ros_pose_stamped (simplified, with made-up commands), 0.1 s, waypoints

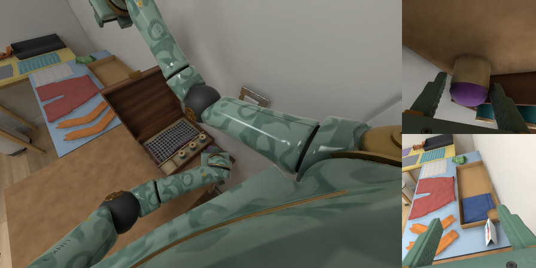R 715 -26 477, 84 25 -48, 28 -96 0, 73. L 353 -213 39, 61 -28 -74, 41 91 0, 58. Base. Camera 112 -32 619, 51 -25 -82, -45 -89 0
right_pose: {position: {x: 0.7155, y: -0.0261, z: 0.4772}, orientation: {x: -0.850, y: -0.123, z: -0.507, w: 0.073}}
right_gripper: {position: 0.0728}
left_pose: {position: {x: 0.3534, y: -0.2127, z: 0.0389}, orientation: {x: 0.195, y: 0.912, z: -0.077, w: 0.352}}
left_gripper: {position: 0.0582}
base: {forward: 0.0000, left: 0.0000, turn_left: 0.000}

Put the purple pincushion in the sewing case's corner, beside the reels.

right_pose: {position: {x: 0.7158, y: -0.0259, z: 0.4764}, orientation: {x: -0.850, y: -0.123, z: -0.507, w: 0.073}}
left_pose: {position: {x: 0.3556, y: -0.2130, z: 0.0365}, orientation: {x: 0.198, y: 0.912, z: -0.080, w: 0.351}}
base: {forward: 0.0001, left: 0.0000, turn_left: -0.001}
